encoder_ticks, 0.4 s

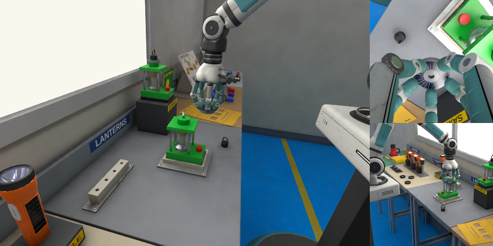R joints 17 18 114 0 49 0, 514 -135 180, 0 0 -100, 96 -28 0, 38, tips 0 -25 147, 26 -9 147, 16 23 147, -17 23 148, -26 -9 147. Torso joints 657. Camera 492 548 428, 13 -89 -43, -98 -17 5
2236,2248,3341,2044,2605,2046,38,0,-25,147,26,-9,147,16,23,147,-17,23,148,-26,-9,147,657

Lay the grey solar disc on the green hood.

2134,2271,3235,2049,2686,2038,23,0,-19,145,20,-7,145,12,16,145,-12,15,145,-21,-7,145,657
